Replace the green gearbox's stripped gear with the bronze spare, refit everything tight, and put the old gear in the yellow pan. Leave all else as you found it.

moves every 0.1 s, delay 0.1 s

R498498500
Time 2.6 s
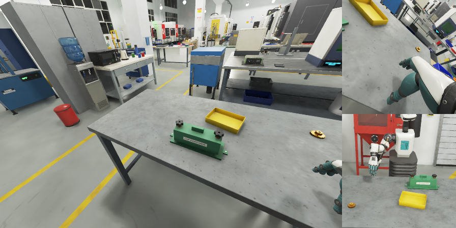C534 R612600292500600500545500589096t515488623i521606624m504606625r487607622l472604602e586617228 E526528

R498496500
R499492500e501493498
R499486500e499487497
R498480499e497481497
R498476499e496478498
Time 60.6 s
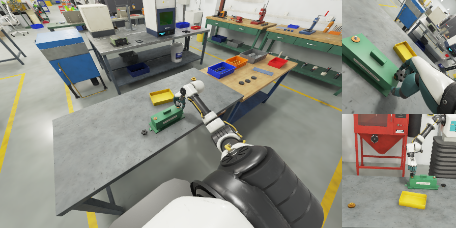C547 R513643405501600500429500571038t515513624i514588625m507543574r490540566l479539560e558608314 E464547

R509498487i502492500
R513498490i502490500
R516499495i501490500
R518499501
R517498507i499492499
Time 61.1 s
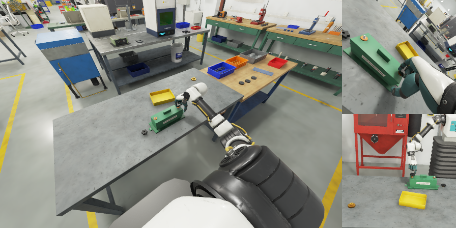C546 R518643400500600500429500570034t515513624i518581626m507543574r490540566l479539560e568605312 E464547

R514498512
R509499515i498499499
R504498516i498502500
R498498515i497505500
R493498513i497506501
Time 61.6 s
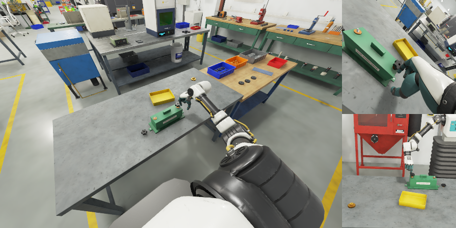C546 R523643407500600500429500570030t515513624i516573624m507543574r490540566l479539560e564603316 E464547

R488499509i498508501
R484499505i498509501
R482499499i499509500
R480499493i500508500
R483498488i501503500
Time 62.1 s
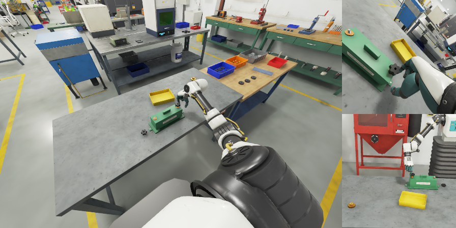C547 R517643409500600500429500571035t515513624i513583625m507543574r490540566l479539560e556606317 E464547

R488498485i502500500
R494498487i502499500
R498499492i502498500
Ri501497500
Ri500496500
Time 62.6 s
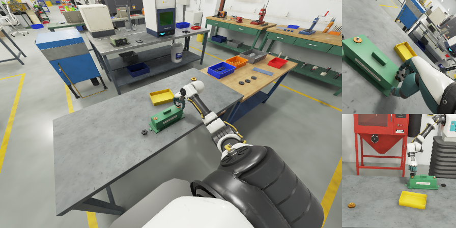C546 R513643405500600500429500571036t515513624i515584625m507543574r490540566l479539560e557608315 E464547

hold
Ri500496500
Ri500496500
R497498499i500495500
R492498500
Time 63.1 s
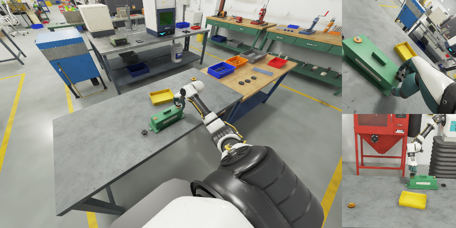C546 R513643405500600500429500571034t515513624i516581625m507543574r490540566l479539560e557608315 E464547

R490498504500505500500i499497500
R492498509500514500500i499500500
R498498512501520500500i500502500
R505501512501523500500
R508501508501519500500
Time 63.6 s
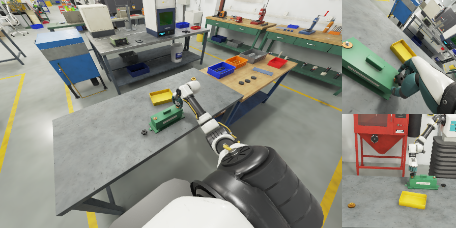C546 R511643409500600500444500583033t515513624i515579625m507543574r490540566l479539560e549610315 E464547

R505500503i500501500
R502498500500503500500
hold
R499498498
Rt500505500i500495500
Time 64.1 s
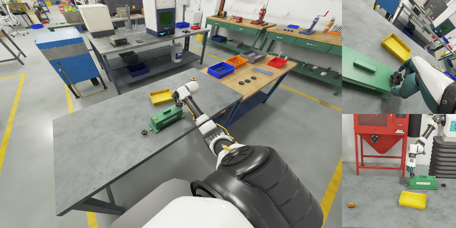C546 R513644411500600500455500590033t515513624i515580625m507543574r490540566l479539560e548610315 E464547

hold
Rt500505500i500495500
Rt500504500i500495500
Rt500504500i500495500
Ri500495500
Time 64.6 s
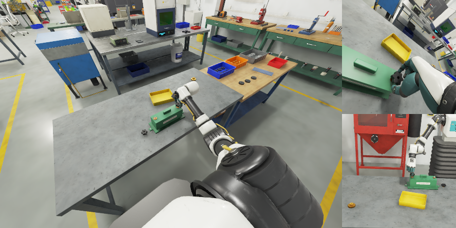C546 R513644411500600500455500589024t515519624i515574625m507543574r490540566l479539560e548611315 E464547

Rt500504500i500498500
Rt500504500i500501500
Ri500501500
Rt500504500
Rt500504500
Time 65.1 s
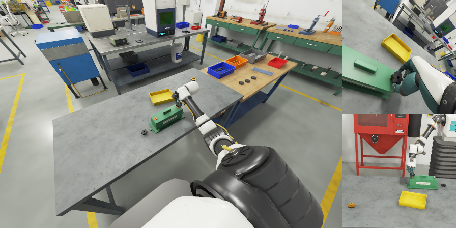C546 R513644411500600500455500589019t515524624i515573626m507543574r490540566l479539560e548611315 E464547

Rt500504500
Rt500502499i500496499
Rt500510498i501488498m500500498r500500498l500500498
Rt501517495i502481495m500500497r500500497
Ri502484496m500500497l501500497
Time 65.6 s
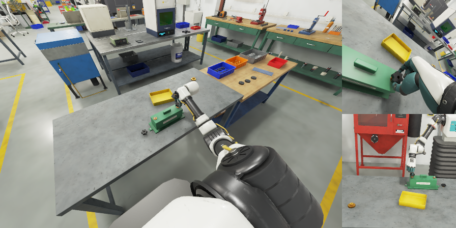C546 R513644411500600500455500589015t515527624i515570625m507543573r490540565l479539559e548611315 E464547

Rt501517495i502484496m500500497r500500497
Rt501517495m500500497r500500497l501501497
Ri502484496m500500497
Rt501517495i502483496m500500497r500500497l500500498
Rt501518495m500500497r500500497l500500498
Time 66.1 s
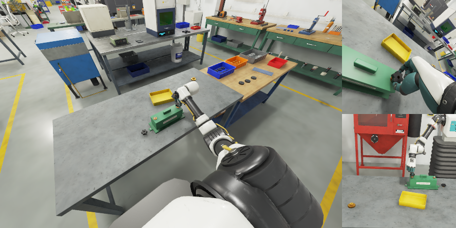C546 R513644411500600500455500589014t515528624i515569625m507544568r491540561l479540555e548611315 E464547

Rm500500497l500500498
Ri502482495m500500497r499501497l500501498
Rt502519494m500501498l500501498
R500498500
hold
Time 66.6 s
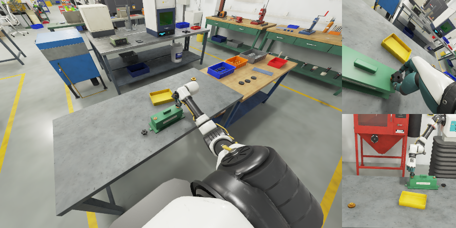C546 R513644411500600500455500589014t516528624i514569625m507544564r490541557l479541552e548611315 E464547

Rt501519494m500501499r500502499l500501499
R500499500
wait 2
R500498500500491500500
R500498500500480500500
R500497500501470500500
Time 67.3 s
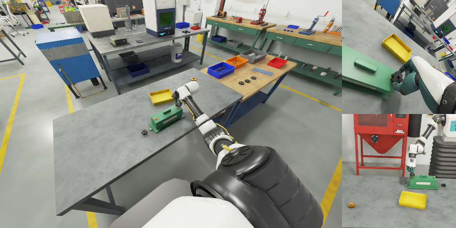C546 R513644412500600499449500586014t516528624i515569625m507545563r490543556l478542551e550609317 E464547

R500496500501465500500
R500495500501462500500
R499495500500462500500
R499495499500466500500t499519494
R499496499500473501500
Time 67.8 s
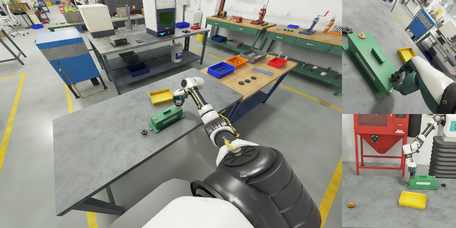C546 R513643412501600500409501542014t516528624i515569625m507545563r490543556l478542551e546599326 E464547

R500496498501484501500
R500496498501493500500
hold
R500497499500500500500
R499498499
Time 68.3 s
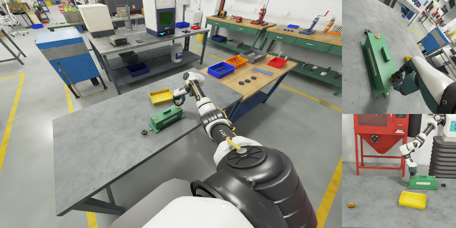C546 R513643411500600500403500523014t515528624i514569625m507545563r490543556l478542551e544596329 E464547

hold
hold
R500491499500502500500
R502486500500505500500
R511488507500512500500
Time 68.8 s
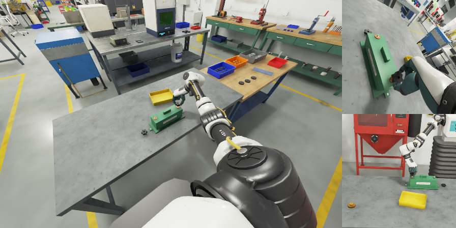C547 R513641412500600500403500525014t514528624i514569625m507545563r490543556l478542551e545596329 E464547

R520495513500519500500
R528504519500526500500
R531513522500530500500
R530521522501531500500
R526528519501532499500
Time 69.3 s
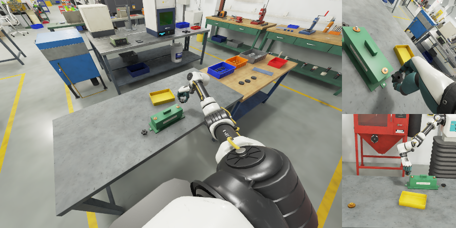C546 R524643420500600499420500560014t514528624i514569625m507545563r490543556l478542551e549596328 E464547

R518535513501532499500
R510540507501531499500
R504542501501530499500
R500539498501528499500
R499529498501520500500
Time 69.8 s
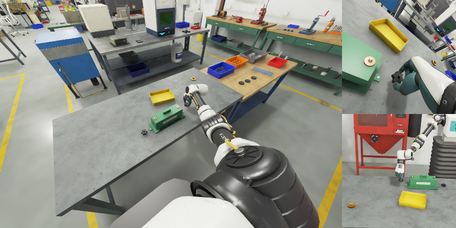C547 R531662426500600500461500592014t514528624i514569625m507545563r490543556l478542551e542602324 E464547

R498518498500510500500
R499507498
R499501498501501499500
Rt503518495i503482495
hold
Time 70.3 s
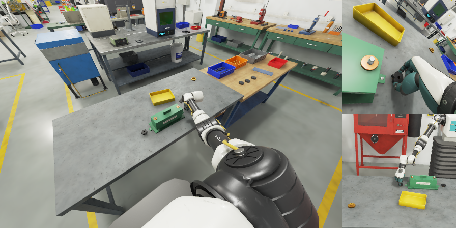C546 R531669426500600500474500597014t514528624i515569625m507545563r490543556l478542551e539603324 E464547

hold
Rt501510498i502491498
Rt499500500i499500500
Rt499498500i499502500
Rt499496500i499504500
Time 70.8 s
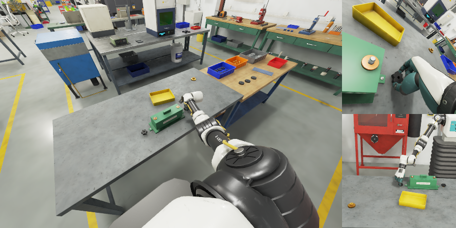C546 R531669426501600501474500597016t514526624i515570625m507545563r490543556l478542551e539603324 E464547

Rt500492500i500506500m500499503r500499502l500499501
Rt501492500i501507500m500499506r500497503l501497503
Rt501495500i501504500r500498506l500499504
Ri501500500m500500506r500499504l500499503
Ri500498500m500500505r500500503l500500506
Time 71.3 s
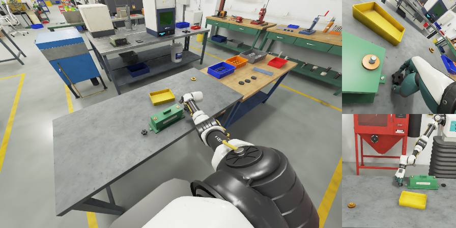C547 R531669426501600500474500597027t515518624i515577625m507544568r490540560l478540554e539603324 E464547

Rm500499505r500500502
Rr500500502
Rr500500502
Rr500500502
Rr500500502
Rr500500502
